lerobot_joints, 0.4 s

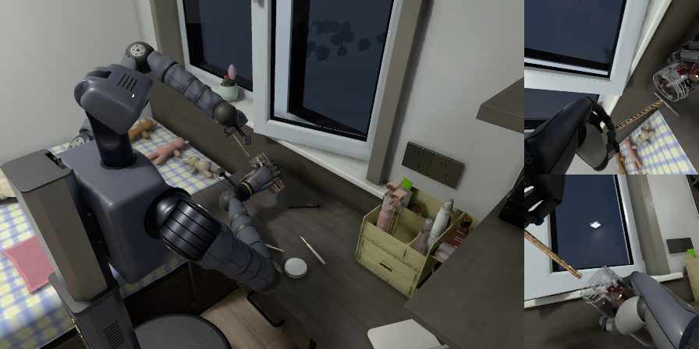R joints 32 12 -65 97 122 69 -55, 602 29 127, 85 38 -35, 52 -57 64, 35, tips 15 22 125, 20 81 127, 4 63 125, -13 77 121, -28 83 109. L joints 131 16 -126 110 73 -89 77, 540 157 265, 6 62 -78, -99 -4 -11, 0, tips 18 -37 106, 19 -53 108, 6 -45 63, -10 -43 56, -22 -42 51. Torso joints 604. Base. Camera -226 -704 880, 60 55 -57, 68 -74 0
{"right_j1.pos": 32.2, "right_j2.pos": 11.8, "right_j3.pos": -65.2, "right_j4.pos": 97.4, "right_j5.pos": 122.0, "right_j6.pos": 68.9, "right_j7.pos": -54.8, "right_grip.pos": 37, "right_thumb_x.pos": 14.9, "right_thumb_y.pos": 21.8, "right_thumb_z.pos": 125.1, "right_index_x.pos": 20.2, "right_index_y.pos": 80.8, "right_index_z.pos": 127.2, "right_middle_x.pos": 4.2, "right_middle_y.pos": 63.3, "right_middle_z.pos": 125.4, "right_ring_x.pos": -12.5, "right_ring_y.pos": 76.9, "right_ring_z.pos": 121.0, "right_little_x.pos": -27.7, "right_little_y.pos": 82.6, "right_little_z.pos": 109.1, "left_j1.pos": 131.0, "left_j2.pos": 16.4, "left_j3.pos": -125.5, "left_j4.pos": 110.2, "left_j5.pos": 73.2, "left_j6.pos": -89.0, "left_j7.pos": 77.3, "left_grip.pos": 0, "left_thumb_x.pos": 17.7, "left_thumb_y.pos": -37.3, "left_thumb_z.pos": 105.6, "left_index_x.pos": 18.9, "left_index_y.pos": -53.4, "left_index_z.pos": 107.7, "left_middle_x.pos": 6.4, "left_middle_y.pos": -44.5, "left_middle_z.pos": 63.1, "left_ring_x.pos": -10.2, "left_ring_y.pos": -42.7, "left_ring_z.pos": 56.1, "left_little_x.pos": -21.9, "left_little_y.pos": -42.2, "left_little_z.pos": 51.2, "t1.pos": 604.4, "forward.pos": 0.0, "left.pos": 0.0, "turn_left.pos": 0.0}

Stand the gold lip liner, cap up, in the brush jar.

{"right_j1.pos": 32.2, "right_j2.pos": 11.9, "right_j3.pos": -65.2, "right_j4.pos": 97.6, "right_j5.pos": 122.2, "right_j6.pos": 68.8, "right_j7.pos": -55.0, "right_grip.pos": 22, "right_thumb_x.pos": 13.6, "right_thumb_y.pos": 53.2, "right_thumb_z.pos": 117.7, "right_index_x.pos": 21.1, "right_index_y.pos": 70.8, "right_index_z.pos": 127.3, "right_middle_x.pos": 4.1, "right_middle_y.pos": 53.0, "right_middle_z.pos": 121.4, "right_ring_x.pos": -12.6, "right_ring_y.pos": 79.6, "right_ring_z.pos": 121.8, "right_little_x.pos": -27.5, "right_little_y.pos": 75.1, "right_little_z.pos": 109.9, "left_j1.pos": 130.5, "left_j2.pos": 15.2, "left_j3.pos": -125.4, "left_j4.pos": 109.5, "left_j5.pos": 73.2, "left_j6.pos": -89.8, "left_j7.pos": 78.2, "left_grip.pos": 0, "left_thumb_x.pos": 18.4, "left_thumb_y.pos": -43.0, "left_thumb_z.pos": 102.5, "left_index_x.pos": 19.9, "left_index_y.pos": -47.0, "left_index_z.pos": 104.0, "left_middle_x.pos": 6.4, "left_middle_y.pos": -44.6, "left_middle_z.pos": 63.1, "left_ring_x.pos": -10.3, "left_ring_y.pos": -42.9, "left_ring_z.pos": 55.8, "left_little_x.pos": -21.4, "left_little_y.pos": -41.7, "left_little_z.pos": 51.5, "t1.pos": 604.4, "forward.pos": 0.0, "left.pos": 0.0, "turn_left.pos": 0.0}
